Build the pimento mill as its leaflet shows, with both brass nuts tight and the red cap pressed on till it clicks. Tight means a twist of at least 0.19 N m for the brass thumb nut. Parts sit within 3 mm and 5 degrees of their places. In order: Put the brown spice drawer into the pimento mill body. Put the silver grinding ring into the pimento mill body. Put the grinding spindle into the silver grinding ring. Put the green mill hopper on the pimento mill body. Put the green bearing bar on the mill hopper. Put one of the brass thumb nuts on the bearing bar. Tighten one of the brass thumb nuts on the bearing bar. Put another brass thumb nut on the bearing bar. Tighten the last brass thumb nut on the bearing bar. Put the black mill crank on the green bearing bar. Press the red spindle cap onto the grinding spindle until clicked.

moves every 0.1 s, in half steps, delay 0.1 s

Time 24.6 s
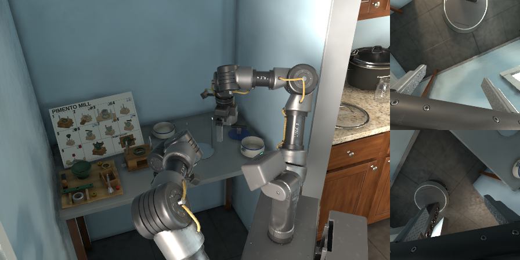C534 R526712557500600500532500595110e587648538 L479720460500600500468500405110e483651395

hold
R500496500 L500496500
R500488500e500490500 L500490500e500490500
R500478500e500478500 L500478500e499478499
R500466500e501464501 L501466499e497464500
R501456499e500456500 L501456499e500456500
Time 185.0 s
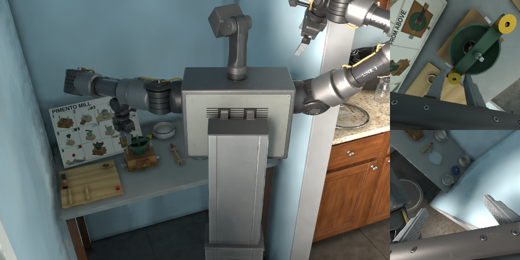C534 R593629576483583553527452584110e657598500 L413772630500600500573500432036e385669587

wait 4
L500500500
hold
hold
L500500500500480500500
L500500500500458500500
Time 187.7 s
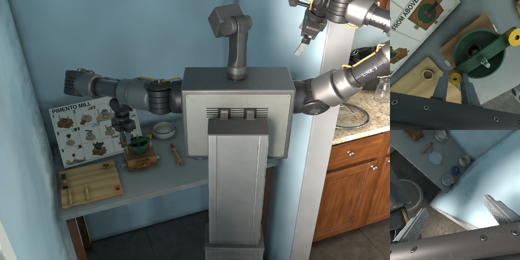C534 R593629576483583553526452584110e657598500 L413772630500600500585500447023e385670587

hold
hold
L502500501500502500514
hold
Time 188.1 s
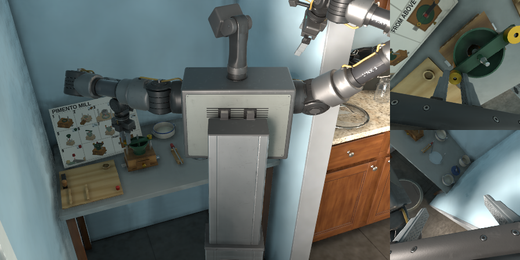C534 R593629576483583553526452584110e657598500 L413772630500600500584500446022e385670587

hold
hold
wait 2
L498484499
L491466495500496500500
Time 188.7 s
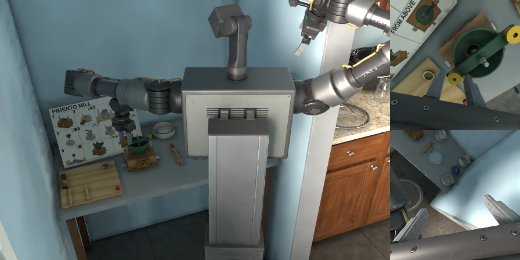C534 R593629576483583553527452584110e657598500 L413772630500600500584500445036e385670587

L468442487500486500500
L440432477500476500500
L409440467500464500500
L389462458500456500518
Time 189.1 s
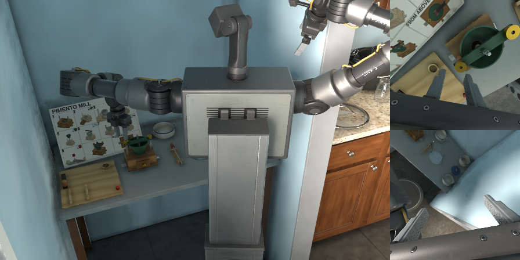C534 R593629577483583553527452584110e657598500 L407762628500600500588500452036e382666580

L375482453498452499500
L373494454498452499500
L372498456499450502500
L374502455499450502500
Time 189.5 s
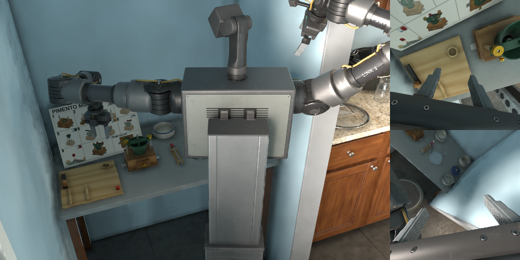C534 R592629576483583553526452584110e657598500 L384757619501600500598499482054e377666564

L377510454499450502500
L379522455500452500500
L388548460502456501500
L403576466501462503500
